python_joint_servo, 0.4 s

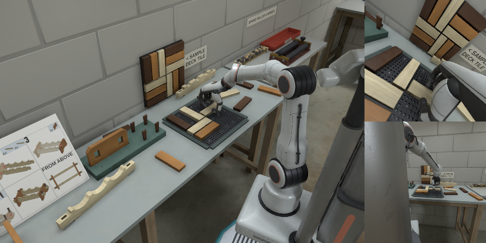R joints 43 6 113 25 37 -60, 533 -317 874, 2 3 -100, 96 -28 1, 22, tips 23 34 156, 24 91 157, 9 64 89, -14 61 79, -31 60 72. Torso joints 356. Base. Camera 37 882 1787, 38 -70 -61, -88 -48 -1
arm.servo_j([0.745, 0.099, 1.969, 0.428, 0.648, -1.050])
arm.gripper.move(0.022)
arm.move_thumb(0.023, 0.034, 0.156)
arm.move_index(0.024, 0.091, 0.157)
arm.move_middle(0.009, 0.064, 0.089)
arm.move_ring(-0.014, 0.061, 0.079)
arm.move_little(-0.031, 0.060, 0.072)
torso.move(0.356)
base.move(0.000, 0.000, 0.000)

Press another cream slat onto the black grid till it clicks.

arm.servo_j([0.745, 0.103, 1.971, 0.434, 0.643, -1.053])
arm.gripper.move(0.006)
arm.move_thumb(0.024, 0.044, 0.153)
arm.move_index(0.026, 0.081, 0.152)
arm.move_middle(0.009, 0.063, 0.090)
arm.move_ring(-0.015, 0.060, 0.080)
